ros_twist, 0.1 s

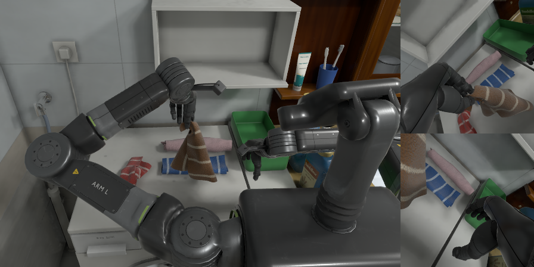R 431 20 133, 8 2 -100, 98 19 8, 75, tips 15 2 124, 21 92 125, 4 92 125, -13 92 121, -28 94 107. L 436 226 305, 5 -1 -100, -98 18 -5, 0, tips 13 -36 125, 22 -51 126, 4 -50 126, -12 -47 122, -28 -49 110. Base. Camera -301 249 786, 81 -7 -58, -6 -100 3

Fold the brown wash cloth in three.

right_twist: {linear: {x: 0.000, y: 0.000, z: 0.000}, angular: {x: 0.00, y: 0.00, z: 0.00}}
right_gripper: {position: 0.076}
right_thumb: {thumb_x: 0.000, thumb_y: 0.000, thumb_z: 0.000}
right_index: {index_x: 0.000, index_y: 0.000, index_z: 0.000}
right_middle: {middle_x: 0.000, middle_y: 0.000, middle_z: 0.000}
right_ring: {ring_x: 0.000, ring_y: 0.000, ring_z: 0.000}
right_little: {little_x: 0.000, little_y: 0.000, little_z: 0.000}
left_twist: {linear: {x: 0.003, y: -0.030, z: 0.097}, angular: {x: -0.01, y: 0.01, z: 0.14}}
left_gripper: {position: 0.000}
left_thumb: {thumb_x: 0.000, thumb_y: 0.000, thumb_z: 0.000}
left_index: {index_x: 0.000, index_y: 0.000, index_z: 0.000}
left_middle: {middle_x: 0.000, middle_y: 0.000, middle_z: 0.000}
left_ring: {ring_x: 0.000, ring_y: 0.000, ring_z: 0.000}
left_little: {little_x: 0.000, little_y: 0.000, little_z: 0.000}
cmd_vel: {linear: {x: 0.000, y: 0.000}, angular: {z: 0.00}}
